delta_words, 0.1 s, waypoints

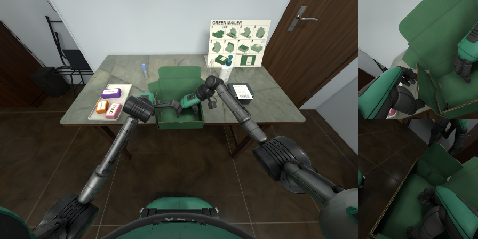R 42 505 414, 0 100 0, -100 0 3, 65, tips 15 11 124, 21 96 126, 4 86 124, -12 89 121, -27 92 108. L -122 415 370, -5 97 22, 17 23 -96, 44, tips 16 -32 124, 21 -91 125, 4 -91 125, -12 -91 122, -21 -38 54. Base. Head 0 45. Camera 1282, 0 79 61, 100 0 0

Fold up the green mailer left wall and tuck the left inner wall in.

R right 3 down 10 near 1 tipnear 1 open 7t500495500i500500500m500502501r500500500l500500500 L left 12 down 7 away 8 tipnear 7 cw 29 tipright 5 close 1t501499500i501501500m500500500r500501500l500500500 B500500500 E501499
